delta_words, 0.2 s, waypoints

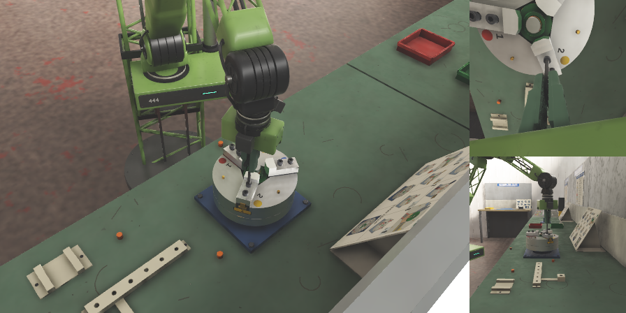R 47 649 590, 0 100 0, 91 0 -42, 5. Base. Camera 838, 2 72 70, 100 -2 0

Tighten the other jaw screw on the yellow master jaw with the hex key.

R down 2 tipaway 0 close 5 B500500500
